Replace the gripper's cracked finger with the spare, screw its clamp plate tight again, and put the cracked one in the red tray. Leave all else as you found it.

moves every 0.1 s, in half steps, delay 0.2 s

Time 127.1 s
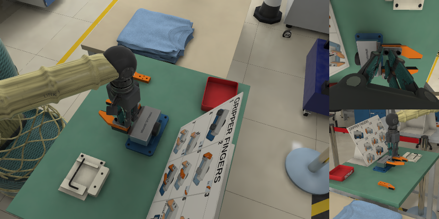C554 R477674367500600500409500542016e376606304

R493500501500432500500e500520487
R497500501500470500484
R501500503500506500500
R505498503500544500500
R513498502500578500500e503478517
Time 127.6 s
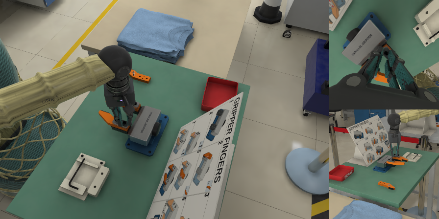C554 R474675368500600500401500483009e376610302

R514498498500602500500e504476520
R515498496498610499500e500470522
R514498494498612499500e500468522
R513498491498610499500e497466523
R512498490498612499500e496464522
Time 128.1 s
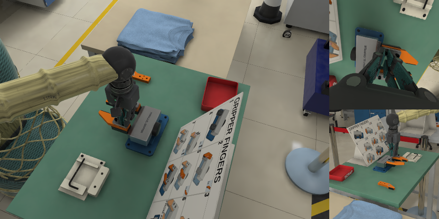C554 R477675367499600500419499559008e376603307

R511498487496612498500e493462523
R507496486496616498500e490458524
R505496485496616498500e488458525
R501496485496616498500e487456527
R498496486496616498500e486454529
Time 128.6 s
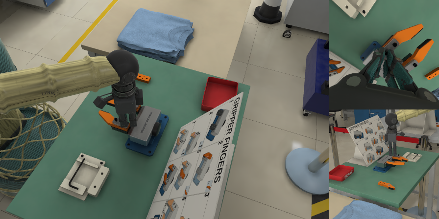C554 R478675364499600501510499599008e374594312

R496496487498616499500e484452532
R493496487498616499500e484450537
R491496491496618498500e483448543
R489496495496618500500e485446548
R488496496497616501500e486446555
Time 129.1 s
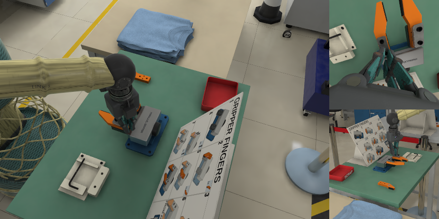C554 R476675361500600501592500539008e370582320

R487496500498618499500e487444563
R487496503498620499500e488446570
R489496504498610499500e491452572
R494496504497578501500e496458572
R497496501499546502500e498466566
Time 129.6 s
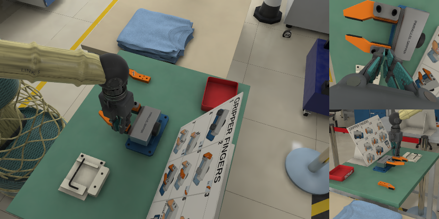C554 R473675362501600501579500438008e366568336

R498496499500522500500
R499496497498508499500
hold
hold
R500496496498484499510
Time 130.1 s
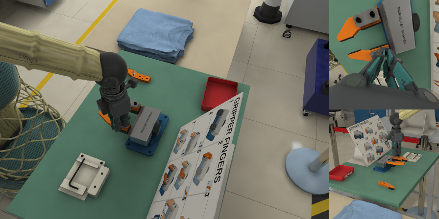C554 R472675363500600501557501418008e366564345

R504496493500464500508
R506496492500428500500e503526448
R511500492500398500500e506542429
R514500494500382500500e511550425
R515500496500380500500e513554433
